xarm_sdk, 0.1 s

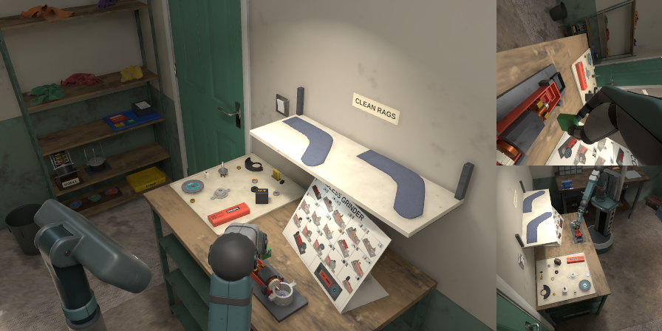R 630 151 129, 48 -34 -81, 58 81 0, 2, tips 16 35 124, 16 60 125, 6 45 63. Base. Camera -340 -258 1139, 76 37 -54, 42 -91 -2
arm.set_servo_cartesian([630.4, 151.0, 129.0, 179.7, 36.1, 144.1])
arm.set_gripper_position(16)
arm.move_thumb(15.7, 35.5, 124.3)
arm.move_index(16.0, 59.6, 125.2)
arm.move_middle(6.4, 45.0, 62.6)
base.move(0.0, 0.0, 0.0)

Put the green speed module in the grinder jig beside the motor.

arm.set_servo_cartesian([637.1, 199.7, 114.0, 179.6, 36.1, 148.0])
arm.set_gripper_position(0)
arm.move_thumb(17.0, 45.5, 121.3)
arm.move_index(17.4, 50.2, 122.3)
arm.move_middle(6.3, 45.0, 62.5)
